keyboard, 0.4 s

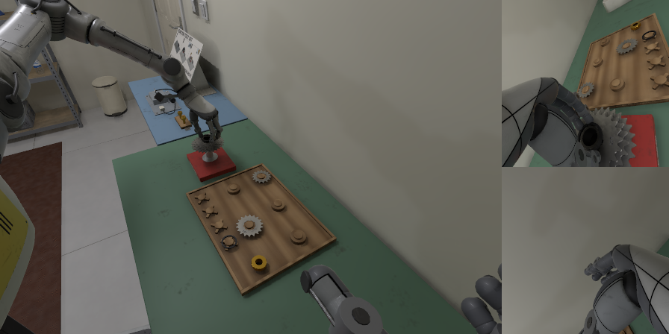R 93 146 69, -11 3 99, 95 31 10, 104, tips 9 -10 133, 25 112 135, 7 113 135, -11 113 131. L -171 526 801, 2 100 0, -88 2 47, 37, tips 14 -23 134, 26 -76 135, 7 -76 135, -11 -44 67. Base. Camera 654, -2 64 77, 100 3 0

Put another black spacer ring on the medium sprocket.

L> f1 s2 x15
